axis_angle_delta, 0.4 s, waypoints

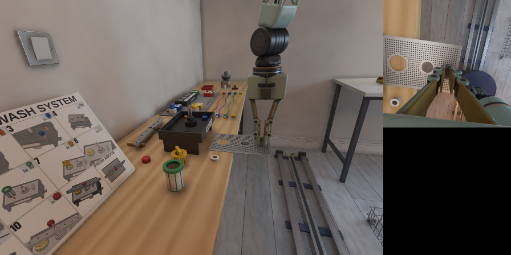R 387 -378 830, -1 0 -100, -100 0 1, 11. Base. Camera 426 307 1162, 31 -87 -39, -95 -30 -7

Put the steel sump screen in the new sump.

position: 11.1 0.0 -0.2; rotation: 0.79 -0.35 0.50 0.1; gripper: 0.0
base: 0.0 0.0 0.0
